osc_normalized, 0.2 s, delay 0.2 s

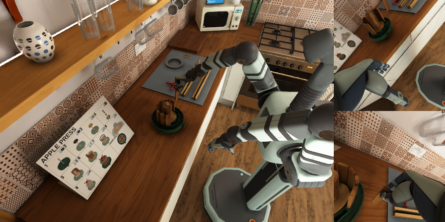R 524 -353 175, 26 21 -94, 70 -71 4, 2, tips 13 26 105, 14 44 105, 6 38 53, -9 36 47. L 304 54 161, -40 5 -92, -80 47 37, 81, tips 13 10 103, 18 -89 104, 3 -89 105, -11 -90 102. Base. Camera 537 508 941, 4 -66 -75, -100 -5 -1

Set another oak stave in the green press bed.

[-0.097, 0.271, 0.006, -0.001, -0.003, -0.057, 1.00, 0.013, 0.003, 0.004, 0.000, 0.000, 0.000, 0.000, 0.000, 0.000, 0.000, 0.000, 0.000, -0.002, 0.000, 0.001, 0.000, 0.000, 0.000, -1.00, 0.000, 0.000, 0.000, 0.000, 0.000, 0.000, 0.000, 0.000, 0.000, 0.000, 0.000, 0.000, 0.000, 0.000, 0.000]
